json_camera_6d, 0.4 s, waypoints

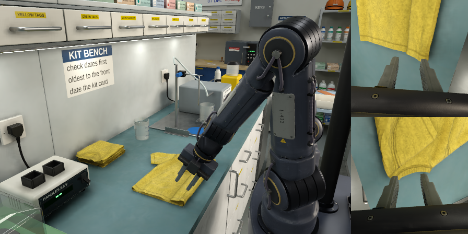R 152 112 1107, -39 78 48, -81 -54 22, 35. L 28 209 856, -42 77 48, 80 57 -21, 34. Base. Camera 567, 1 -94 -33
{"right": {"position": [0.152, 0.112, 1.107], "rotation": [-0.438, 0.301, -0.847, -0.809, -0.543, 0.225], "gripper": 0.035}, "left": {"position": [0.028, 0.209, 0.856], "rotation": [0.432, -0.296, 0.852, 0.797, 0.567, -0.207], "gripper": 0.034}, "base": [0.000, 0.000, 0.000]}

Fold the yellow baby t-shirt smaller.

{"right": {"position": [0.114, 0.087, 1.116], "rotation": [-0.439, 0.299, -0.848, -0.859, -0.418, 0.297], "gripper": 0.035}, "left": {"position": [-0.001, 0.178, 0.862], "rotation": [0.440, -0.293, 0.849, 0.845, 0.454, -0.282], "gripper": 0.034}, "base": [0.001, 0.001, -0.001]}
